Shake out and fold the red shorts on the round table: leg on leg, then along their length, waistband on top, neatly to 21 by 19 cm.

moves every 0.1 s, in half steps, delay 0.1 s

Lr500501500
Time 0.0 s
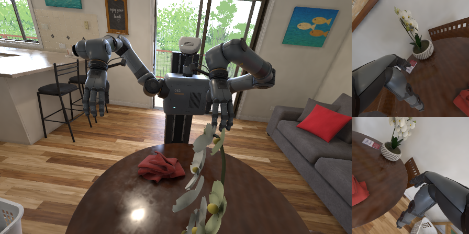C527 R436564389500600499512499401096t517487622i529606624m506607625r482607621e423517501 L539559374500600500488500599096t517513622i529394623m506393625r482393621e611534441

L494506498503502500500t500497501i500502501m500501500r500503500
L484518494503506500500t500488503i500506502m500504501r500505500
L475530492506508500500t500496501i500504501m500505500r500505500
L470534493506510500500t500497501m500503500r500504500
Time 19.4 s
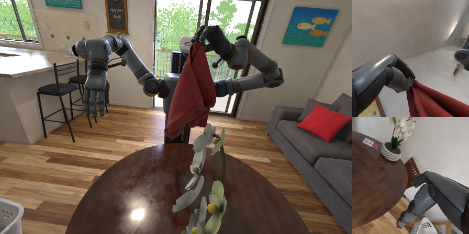C527 R436564389500600499511499401096t517487622i529606624m506607625r482607621e423517501 L520501402424519437539590481000t515453620i524445624m506444624r487450621e639538469

L491496508491528479500e481468497
L492496506494528479500e478464498
L492496506495528478500e475462495
L493498505496526476500e472464493
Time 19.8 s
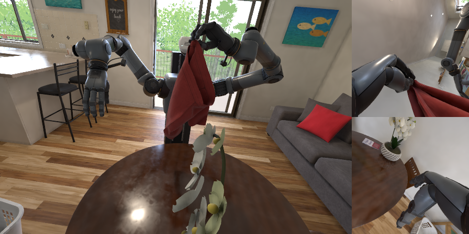C527 R436564389500600499511499401096t517487622i529606624m506607625r482607621e423517501 L517500404416530455548581466000t515453620i524445624m506444624r487450621e634530467

L493498505498524477500e470464493
L493496505500522479500e468464491
L492496506500520479500e466466490
L493498505500518479500e465466492
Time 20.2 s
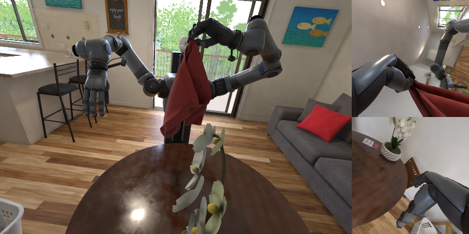C527 R436564389500600499511499401096t517487622i529606624m506607625r482607621e423517501 L516500406415542467553573457000t515453620i524445624m506444625r487450621e629524466

L493498502501518480500e462466492
L493496502503516481500
L493496505501514483500e461472494
L495496503503514484500i498519492e460470498
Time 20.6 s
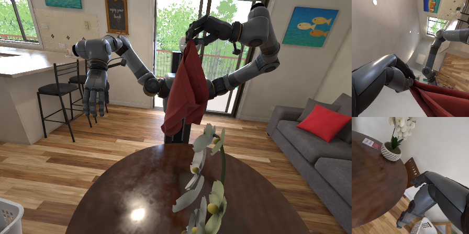C527 R436565389500600499511499401096t517487622i529606624m506607625r482607621e423517501 L514500407419554478557566451000t515453620i524445624m506443625r487450621e622517464

L495496503502512486500
L496498502501506490500e478484498
Lt506477488
L502498501500500500500m500511495
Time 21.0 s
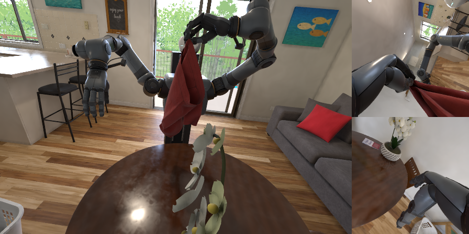C527 R436565389500600499511499401096t517487622i529606624m506607625r482607621e423517501 L513500407423562484559561448000t515453620i524445625m506444625r487450621e615512463

hold
hold
L500500500r500501500
Li498519491
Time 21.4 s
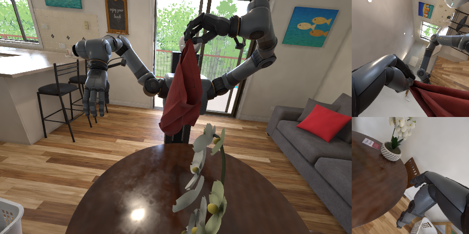C527 R436565389500600499511499401096t517487622i529606624m506607625r482607621e423517501 L514500407423562484559561448000t515454620i524445625m506444625r487450621e614512463

hold
hold
hold
hold
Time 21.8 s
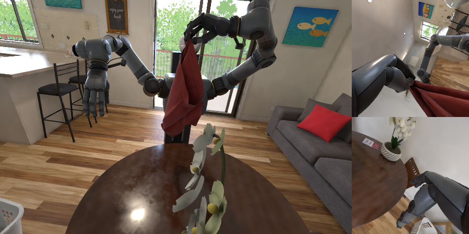C527 R436565389500600499511499401096t517487622i529606624m506607625r482607621e423517501 L514500407423561484559561448000t515454620i524445625m506444625r487451621e615512463

hold
hold
hold
hold
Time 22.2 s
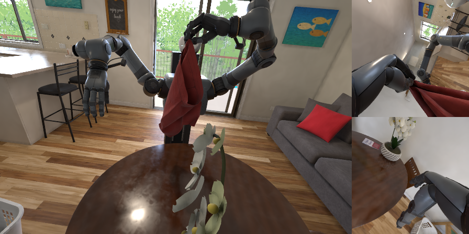C527 R436565389500600499511499401096t517487622i529606624m506607625r482607621e423517501 L514500407423561484559561448000t515454620i524445625m506444625r487451621e615512463

hold
hold
hold
hold
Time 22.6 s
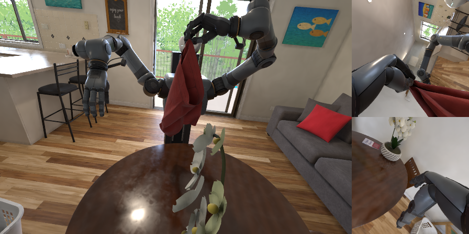C527 R436565389500600499511499401096t517487622i529606624m506607625r482607621e423517501 L514500407423561484559561448000t515454620i524445625m506444625r487451621e615512463

hold
hold
hold
hold
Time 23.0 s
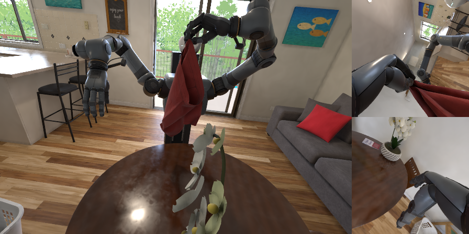C527 R436565389500600499511499401096t517487622i529606624m506607625r482607621e423517501 L514500407423561484559561448000t515454620i524445625m506444625r487451621e615512463

hold
hold
hold
hold
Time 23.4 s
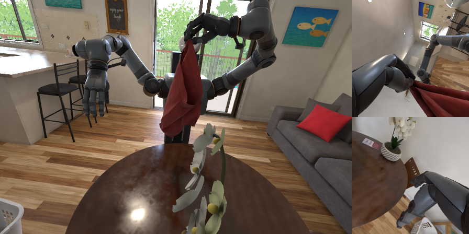C527 R436565389500600499511499401096t517487622i529606624m506607625r482607621e423517501 L514500407423561484559561448000t515454620i524445625m506444625r487451621e615512463

hold
hold
hold
hold
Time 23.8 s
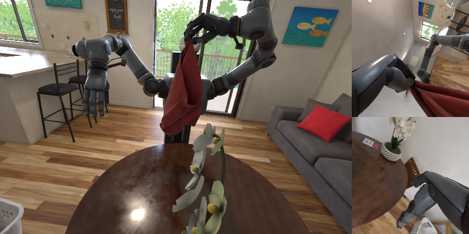C527 R436565389500600499511499401096t517487622i529606624m506607625r482607621e423517501 L514500407423561484559561448000t515454620i524445625m506444625r487451621e615512463

hold
hold
hold
hold
hold
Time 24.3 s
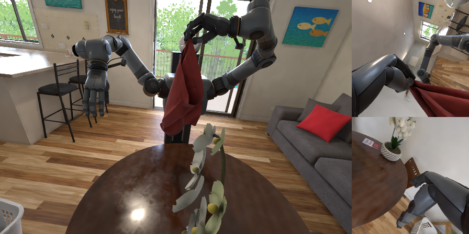C527 R436565389500600499511499401096t517487622i529606624m506607625r482607621e423517501 L514500407423561484559561448000t515454620i524445625m506444625r487451621e615512463

hold
hold
hold
hold
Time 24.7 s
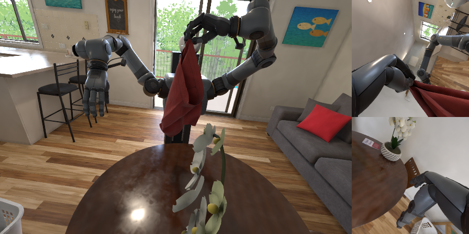C527 R436565389500600499511499401096t517487622i529606624m506607625r482607621e423517501 L514500407423561484559561448000t515454620i524445625m506444625r487451621e615512463

hold
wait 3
R498498499500500494500
R497496497500500487500
R494494495500498482500e472524493
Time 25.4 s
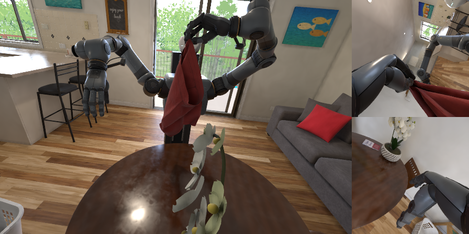C527 R436564389503600499511499401096t517487622i529606624m506607625r482607621e423518501 L514500407423561484559561448000t515454620i524445625m506444625r487451621e615512463

R492492494502496476500e463534488
R495494491503494469500e459542481
R499496486502490463500e454550474
R504496483503486459500e451556462
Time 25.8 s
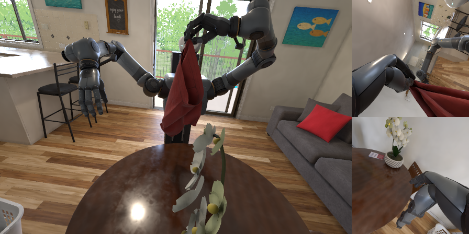C527 R436563388523597501514498401096t517487622i529606624m506607625r482607621e416524499 L514500407423561484559561448000t515454620i524445625m506444625r487451621e614512463

R511498478506482455500e453560450
R520500473507478454500e459562437
R534500469507472454500e466562425
R548498465507466454500e477560413
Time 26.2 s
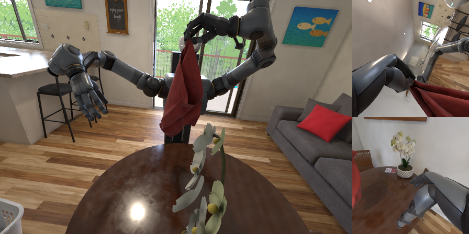C527 R441562382556582513530494405096t517487622i529606623m506607625r482607621e404540484 L513500407423561484559561448000t515454620i524445625m506444625r487451621e615512463

R559494464508462457500e490554403
R571492463506460461500e505542395
R583486463505456465500e520532392
R592476468504454470500e534520390
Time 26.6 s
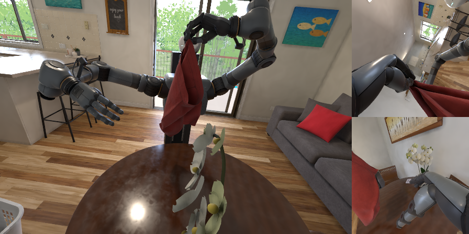C527 R454560375570564533552488415096t517487622i529606623m506607625r482607621e404549468 L513500407423562484559561448000t515454620i524445625m506444625r487451621e615512463

R598474473503456474500e545512397
R600468480500456482500e557496404
R602462487499458486500e566484412
R600458495496460489500e571476421
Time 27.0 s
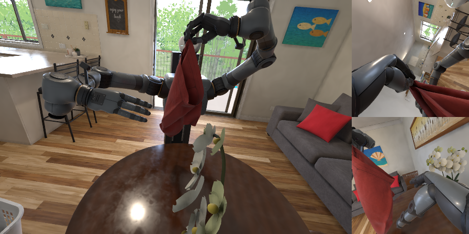C527 R475553371564551557574478437096t517487622i529606623m506607625r482607621e413551445 L513500407423562484559561448000t515454620i524445625m506444625r487451621e615512463

R595458501495462493500e574474434
R586458507494468498500e569470448
R578460510493472499500e566468461
R567464514493476499500e560470469
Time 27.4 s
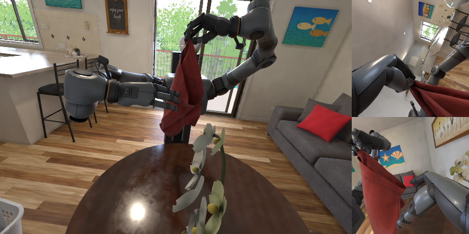C527 R494544372549551571587473459096t517487622i529606623m506607625r482607621e429545431 L514500407423561484559561448000t515454620i524445625m506444625r487451621e615512463

R555470512492480501500e551476480
R542476512494486500500e538478485
R529482509496490502500
R516490506497494500500
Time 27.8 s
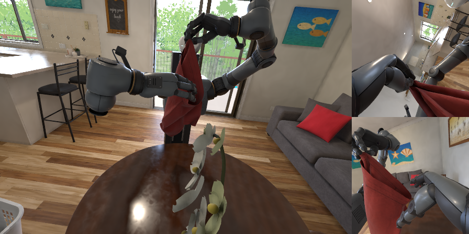C527 R505539374539555574592472473096t517487622i529606623m506607625r482607621e440540426 L514500407423561484559561448000t515454620i524445625m506444625r487451621e614512463

hold
hold
hold
R504504508t500503501i500499501m500499500r500497500
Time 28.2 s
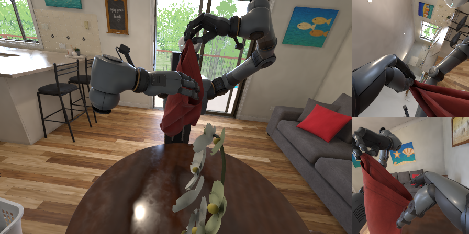C527 R506538375537555574593471475096t517487622i529606623m506607625r482607621e442539425 L513500407423561484559561448000t515454620i524445625m506444625r487451621e614512463

R506508515t500511503i500494502m500497501r500495500
R507508519t500504501i500496501m500495500
R506508518t500504501i499494501r500495500
R507510516t500501500m500496500
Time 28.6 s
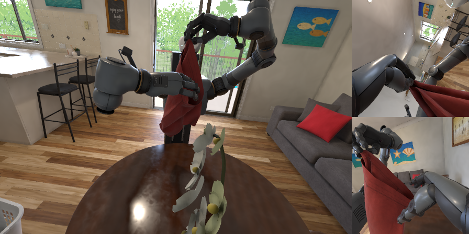C527 R507539378537555575593471475092t517494624i529601625m506603625r482602621e439538427 L514500407423561484559561448000t515454620i524445625m506444625r487451621e614512463

R507510516t500504500i500496500m500496500r500495500
R509508518i500497500m500495500r500496500
R509508518t500504500i500496500r500495500
R509510518t500503500i500497500m500496500r500496500
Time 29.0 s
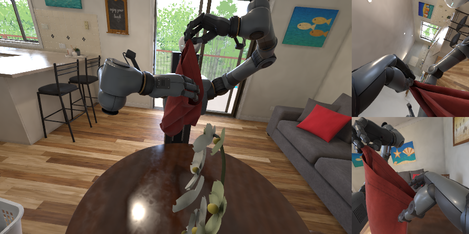C527 R509541381537555575593471475083t517497624i528596625m506598625r483597621e436538429 L514500407423561484559561448000t515454620i524445625m506444625r487451621e614512463

R506510518t500504500i500497500m500495500r500495500
R507508516i500497500r500496500
R507508516t500503500i500497500m500495500r500495500
R507508516t500503500i500497500m500495500r500496500
